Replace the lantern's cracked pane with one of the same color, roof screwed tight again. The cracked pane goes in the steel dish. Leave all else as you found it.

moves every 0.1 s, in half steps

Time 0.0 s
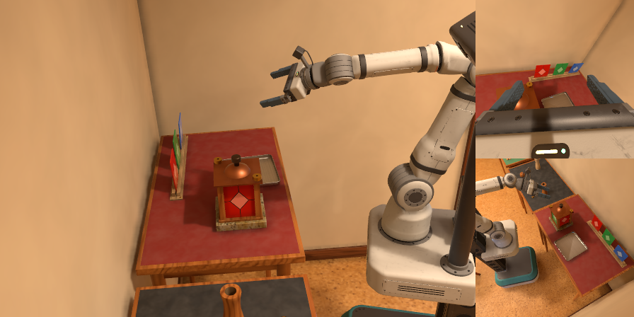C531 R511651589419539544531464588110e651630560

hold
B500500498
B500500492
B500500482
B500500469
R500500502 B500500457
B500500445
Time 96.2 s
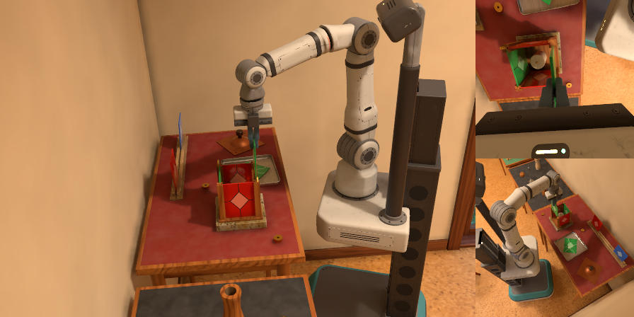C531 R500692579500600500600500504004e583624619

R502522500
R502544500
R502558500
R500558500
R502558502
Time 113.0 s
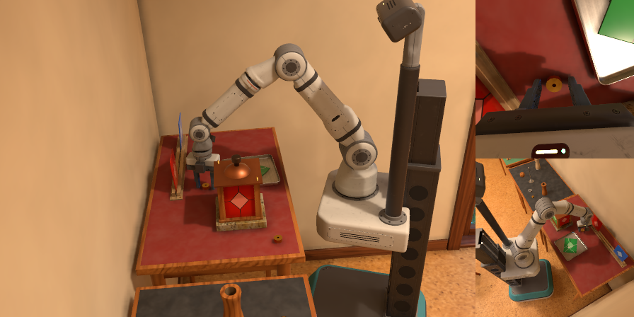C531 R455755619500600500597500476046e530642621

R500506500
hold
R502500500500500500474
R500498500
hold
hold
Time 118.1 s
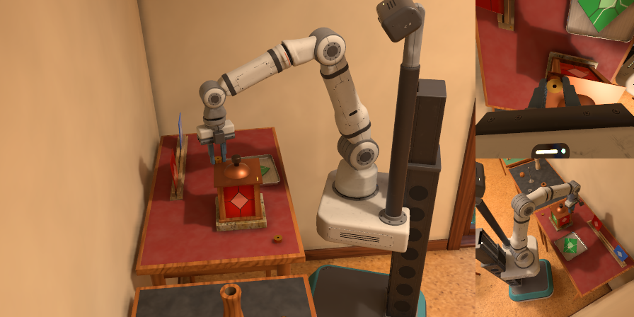C531 R471712591500600500597500523026e557629614

R502502502500624500500
R502502502500624500500
R502502502498622500500
R502502502498620500500
R502504502500620498500
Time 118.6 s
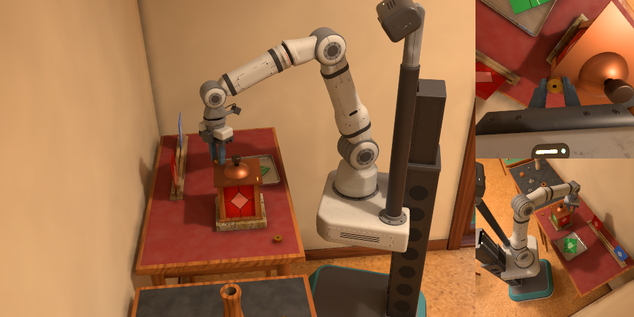C531 R471712591499600500564500423026e558629614

R502504502500622498500
R502504500498622498500
R502504500498622498500
R502502500498622498500
R502502500498622500500
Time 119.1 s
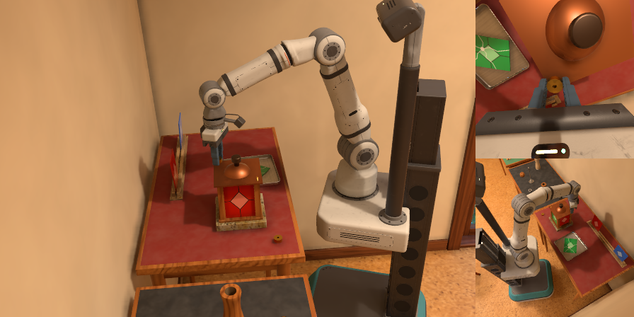C531 R471712592500600500459500409026e557629614

R502502500498622500500
R502502500498620500500
R502502500498620500500
R502502500498622500500
R502502500498622500500
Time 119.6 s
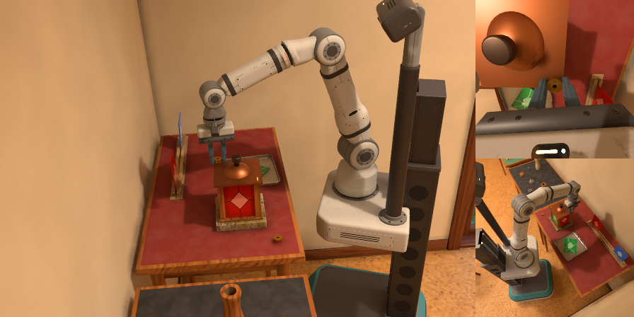C531 R471712592500600500400500496026e557629614

R502502498498622500500
R502502498498622500500
R502504498498620500500
R502504500498612500500
R502502500500572500500
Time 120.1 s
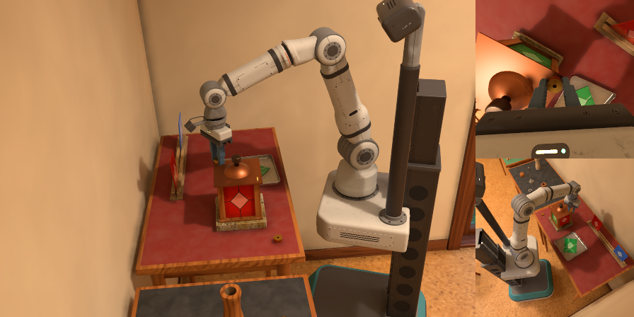C531 R471712592499600500446500584026e558629614

R500502500500528498500
hold
hold
R500504500500500500510
hold
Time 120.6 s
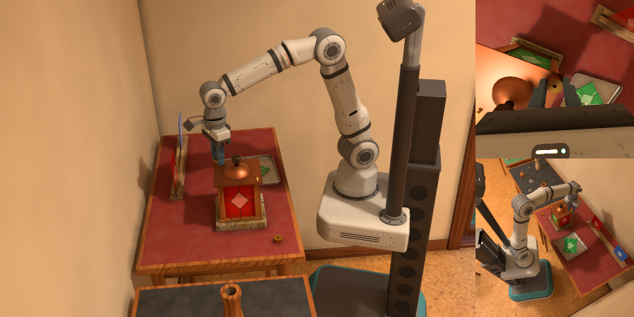C531 R471712592500600500451500587032e557629614

hold
hold
R502498500500490500500
R500498500500450500500
R500498500500406500500
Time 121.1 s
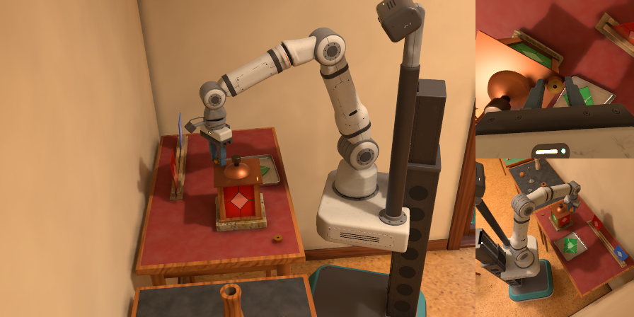C531 R471712592500600500431500573036e557629614

R500500500500382500500
R500500500502376500500
R500500500502376500500
R500500500500378500500
R500500500500378500500
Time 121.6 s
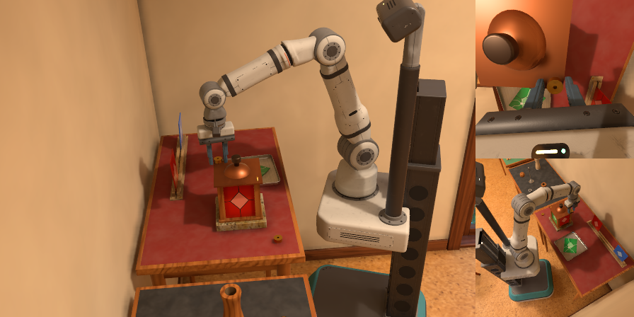C531 R471712592500600500405500470036e557629614

R500500500500376500500
R500500500502376500500
R500500500502378500500
R502498500500378500500
R502498500500376500500
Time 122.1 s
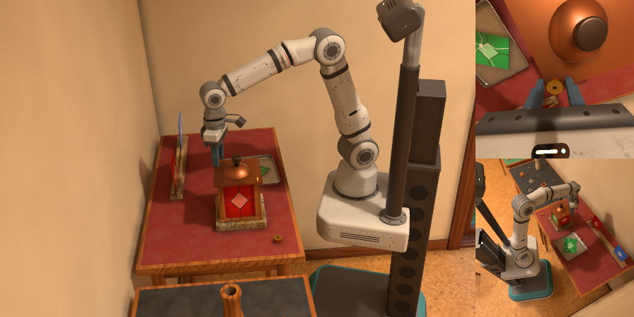C531 R471712592500600500486500401036e557629614

R500500500502376500500
R500500500502378500500
R500500500500378500500
R500500500500376500500
R500500500502376500500
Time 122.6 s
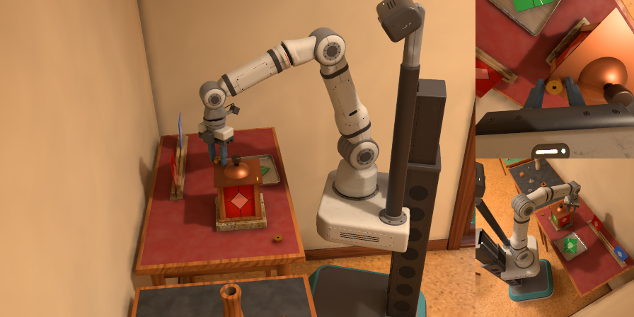C531 R471712592500600500583500445036e557629614

R500500500502378500500
R500500500500378500500
R500500500500376500500
R500500500500376502500
R500500500500386502484
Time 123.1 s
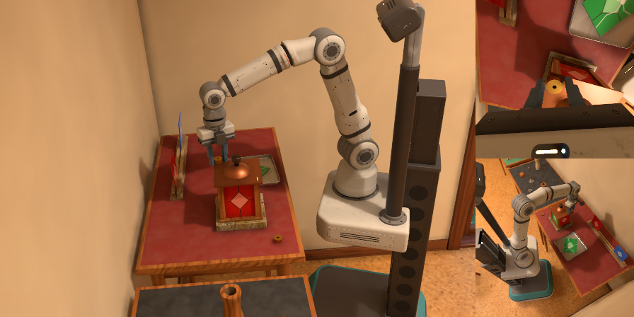C531 R471712591500600500586500550036e557629614

R500498500500428500500
R500498500502472500500
hold
R500500500500508500500
R500500500500550500500
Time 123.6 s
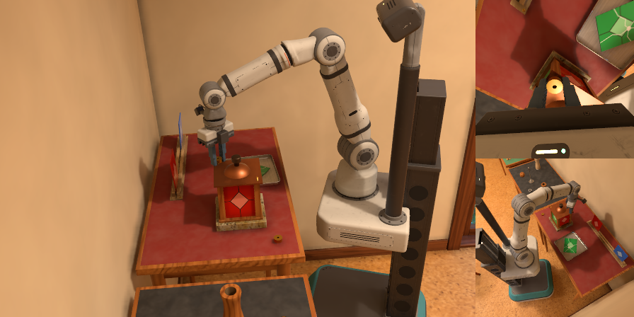C531 R471712591500600500577500564026e557629614

R500500500498596500500
R502500500498618500500
R502500500498622500500
R502500502500624500500
R502500502498624500500
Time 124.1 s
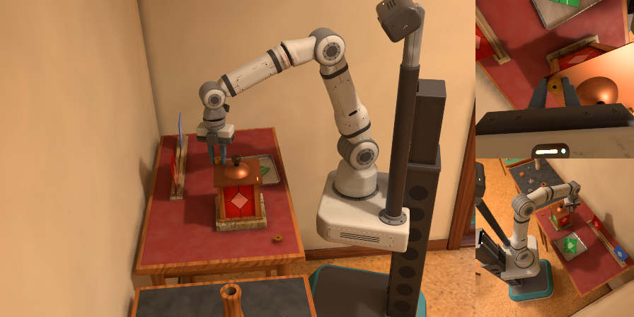C531 R471712591500600500593500462026e557629614

R502500502498622500500
R502500502500622500500
R502500502500624498500
R502500500498624498500
R502500500498624500500
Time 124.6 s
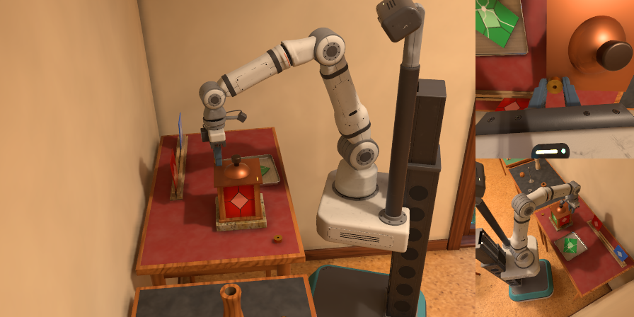C531 R471712592500600500506500400026e557629614

R502500500498624500500
R502500500498622500500
R502500500498622498500
R502500500498624498500
R502500500498624500500
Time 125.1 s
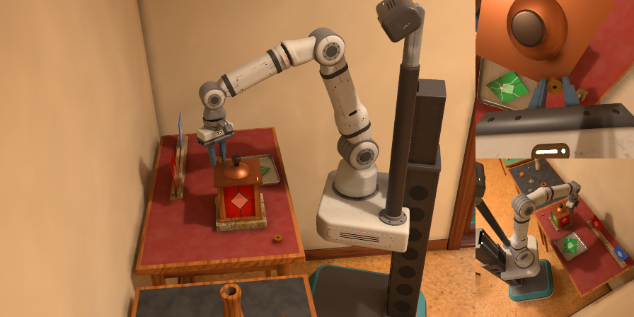C531 R471712592500600500413500451026e557629614

R502500500498624500500
R502500500498622500500
R502500500500622500500
R502500500500624500500
R502500500498624500500
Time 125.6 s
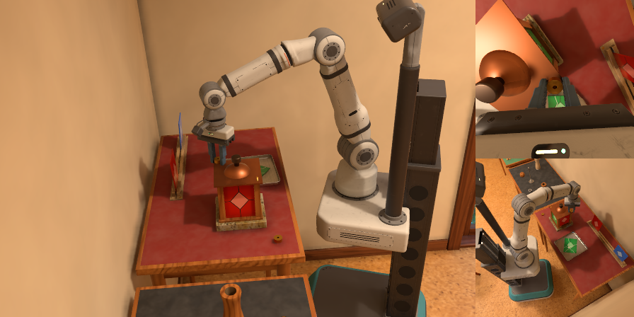C531 R471713592500600500418500558026e557629614

R502500500498614500500
R502500500500574500500
hold
hold
hold
R502500500500500500510
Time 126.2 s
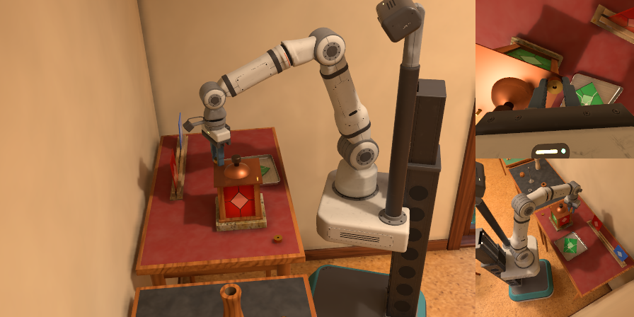C531 R471713592500600500451500587026e557629614

hold
hold
hold
R500500500500472500500
R500500500500424500500
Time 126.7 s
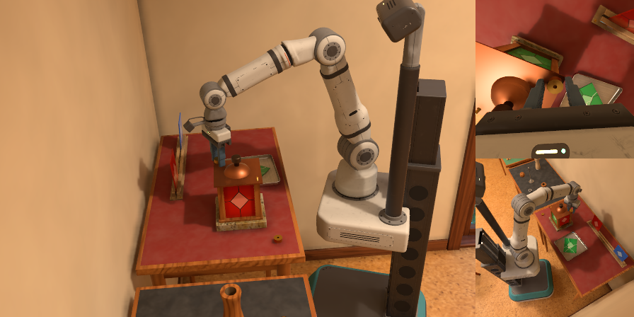C531 R471713591500600500445500583036e557629614

R500498500502390500500
R500498500502380500500
R500500500500378500500
R500500500500376500500
R500500500502376500500
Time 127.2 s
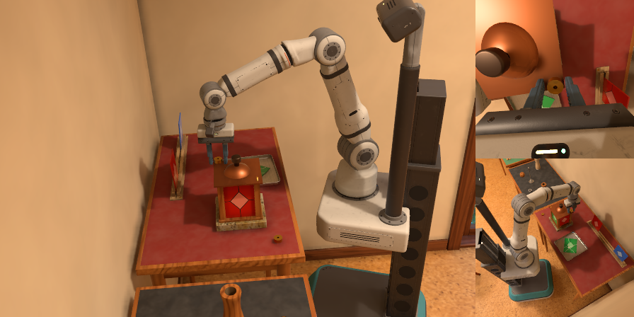C531 R471713592500600500400500492036e557629614

R500500500502376500500
R500500500500378500500
R500500500500378500500
R500498500502376500500
R500500500502376500500
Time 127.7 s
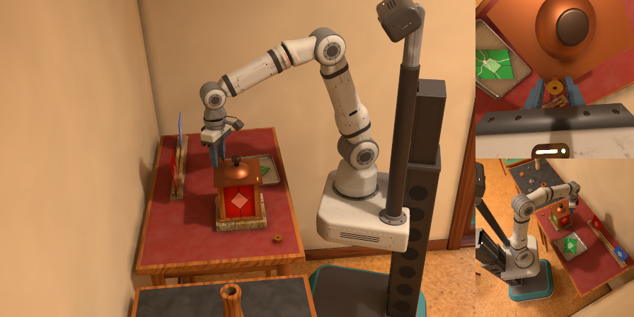C531 R471713591500600500464500407036e557629614

R500500500500378500500
R500500500500378500500
R500498500502376500500
R500500500502376500500
R500500500502378500500
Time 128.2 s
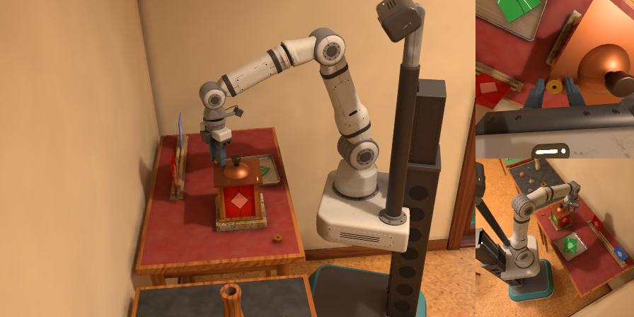C531 R471712591500600500569500427036e557629614

R500500502500378500500
R502500500500376500500
R500500500500376500500
R500500500502378502500
R500500500502378502500
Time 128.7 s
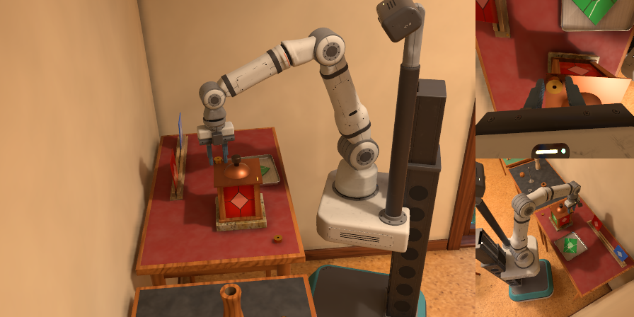C531 R471713592500600500595500530036e557629614

R502498500500404500485
R500498500500452500500
R500500500500486500500
hold
hold
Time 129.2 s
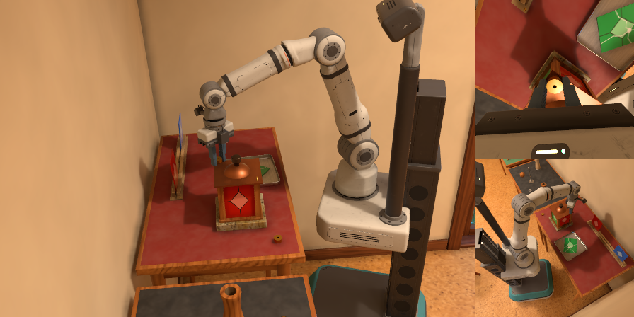C531 R471712591500600500573500568026e557629614

R500500500500502500494
R500500500500528500500
R500500500500574500500
R500500500500610500500
R500500502498622500500
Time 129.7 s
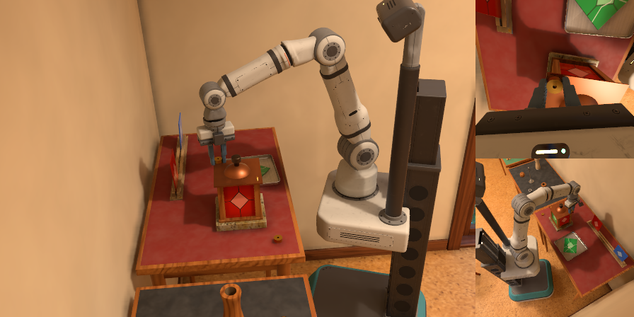C531 R471712591500600500598500517026e557629614

R502500502498622500500
R502500502498622500500
R502500502500624500500
R502500502500624500500
R502500502498624500500
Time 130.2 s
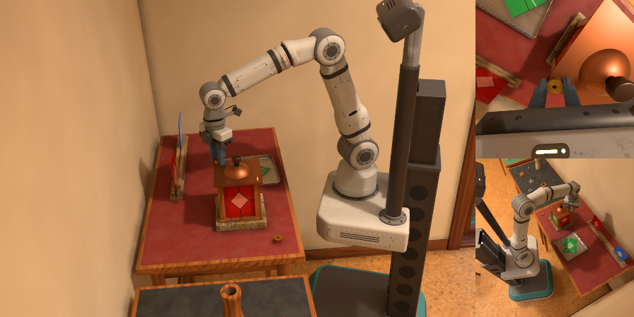C531 R471713591500600500558500419026e557629614

R502500500498622500500
R502500500498622498500
R502500500498624498500
R502500500498624500500
R502500500498624500500
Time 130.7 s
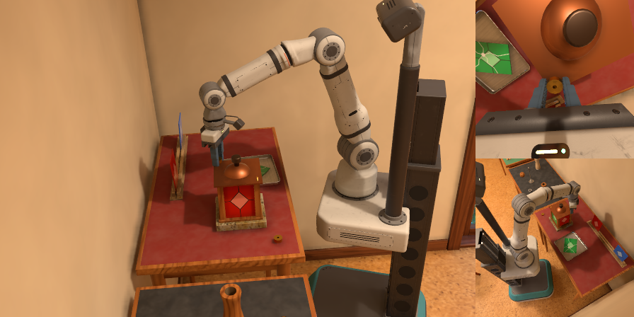C531 R471713592500600501452500412026e557629614

R502500500498622500500
R502500500498622500500
R502500500498624500500
R502500500498624500500
R502500498498624502500
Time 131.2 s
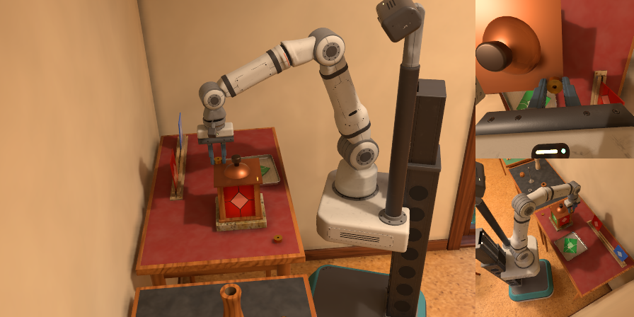C531 R471713592500600500400500505026e557629614

R502502498498622502500
R502502498498622500500
R502500500498624500500
R502500500498598500500
R500500500500548500500
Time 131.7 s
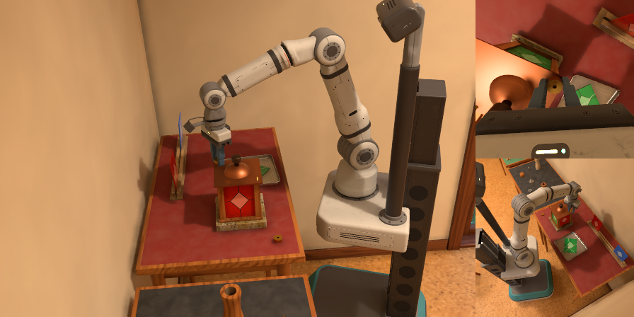C531 R471713592500600500449500586026e557629614

R500500500500512500500
hold
R500500500500500500500
R500500500500500500510
R500500500500500500509
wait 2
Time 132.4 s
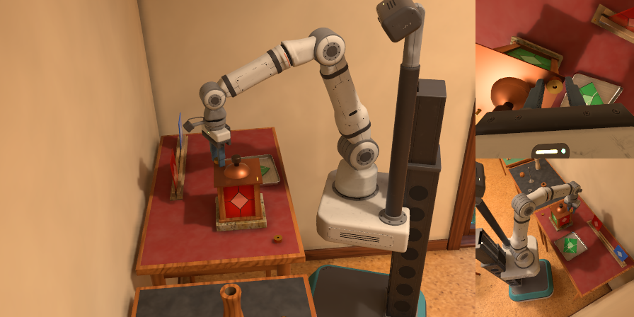C531 R471713592500600500450500587036e557629614

R500500500500474500500
R500500500500426500500
R502500500500390500500
R502500500500378500500
R500500500502378500500
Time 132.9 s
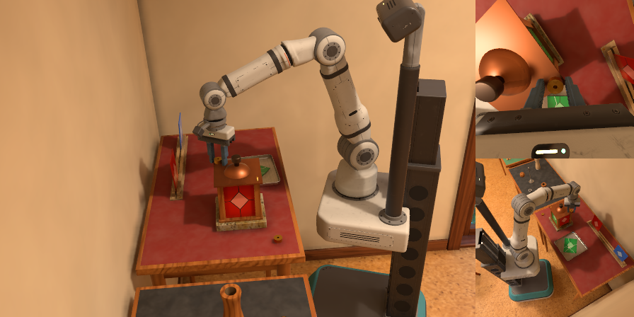C531 R471713592500600500407500536035e557629614

R498500500502378500500
R500500500500376500500
R500500500500376500500
R500500500500378500500
R500500500502378500500
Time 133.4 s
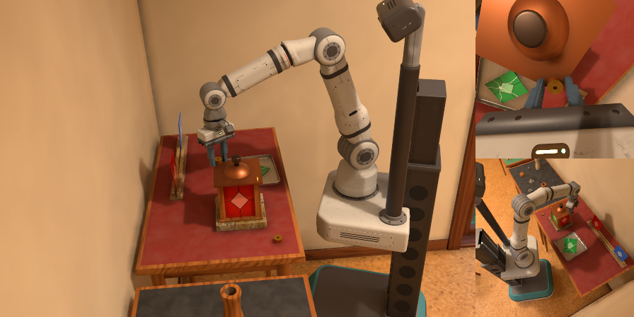C531 R471713591500600500427500432035e557629614

R500500500502376500500
R500500500500376500500
R500500500500376500500
R500500500500378500500
R500498500502378500500
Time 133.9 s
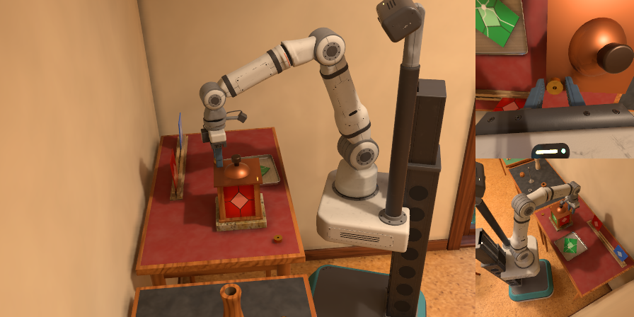C531 R471713591500600500530500405035e557629614

R500498500502378500500
R502500500502376500500
R502500500500376500500
R500500500500376500500
R500500500500378500500
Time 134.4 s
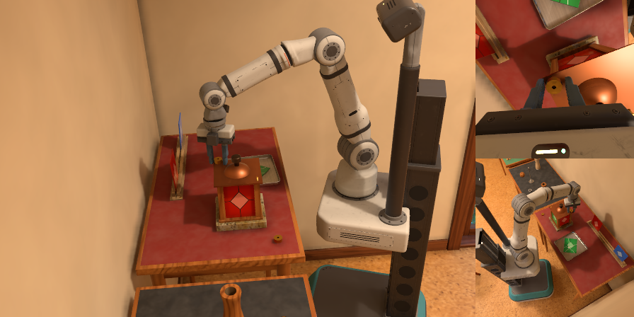C531 R471713591500600500599500486035e557629614

R500500500500378502500
R500500500500376502500
R500500502502404500481
R500500500502452500500
hold
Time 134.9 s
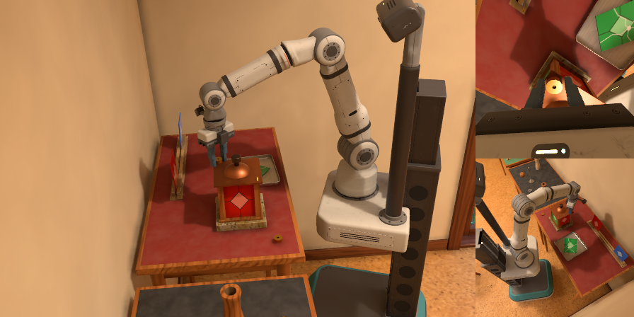C531 R471713592500600500574500568029e557629614

hold
hold
hold
R500500502500524500500
R500500502498570500500
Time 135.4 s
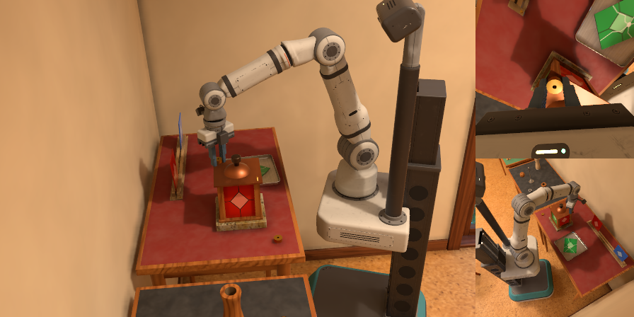C531 R471713591500600500581500558025e557629614

R500500502498602500500
R500500502498614500500
R500500502498616500500
R502500502500616500500
R502500502500616500500
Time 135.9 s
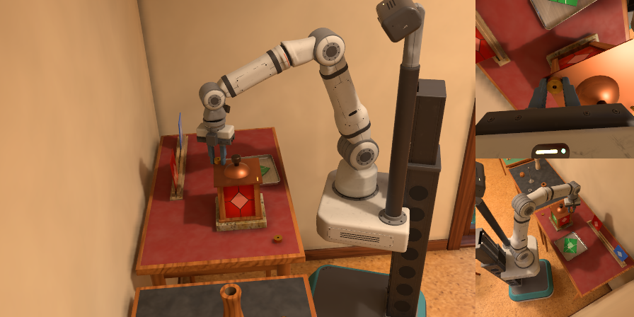C531 R471713591500600500592500461025e557629614

R502500502498616500500
R502500502498616500500
R502500502498618500500
R502500502500618500500
R502500500500616500500
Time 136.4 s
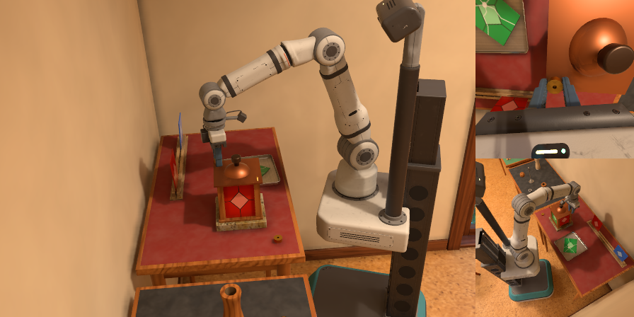C531 R470713592500600500511500401025e557629614

R502498500498616500500
R502498500498616500500
R502498500498616500500
R502498500498616500500
R502498500498616500500
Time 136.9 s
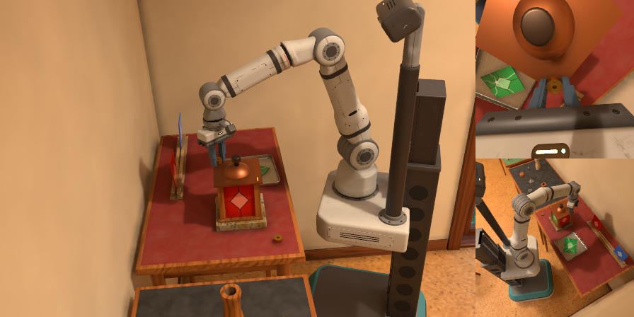C531 R471713592500600501419501441025e557629614

R502498500498616500500
R502498498498614502500
R502498498498616502500
R500500500500490500500
hold
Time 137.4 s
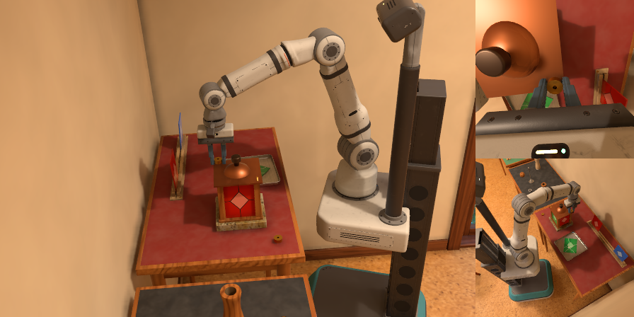C531 R471713592500600500401500489026e557629614

hold
R500500500500496500500
hold
R500500500500498500517
hold
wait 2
